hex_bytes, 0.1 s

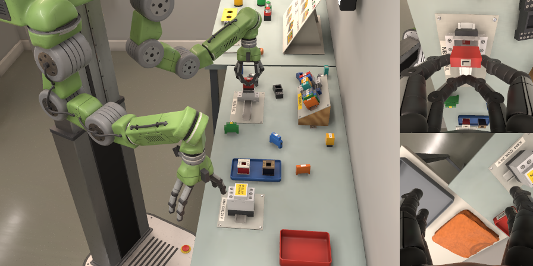R -69 949 921, 0 100 0, 79 0 61, 126, tips 18 -74 147, 18 74 147, -18 74 147, -18 -74 147. L 125 1042 1653, -2 99 -14, 99 0 -14, 37, tips 18 25 146, 18 -28 146, -18 -4 146, -18 5 146. Base. Camera 1142, -4 62 79, 100 7 0

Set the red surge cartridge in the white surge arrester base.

80080080080080080000080080080080080080080080080080080080080A80080B7F6801811D28800800800800800800800800800800800800800800800
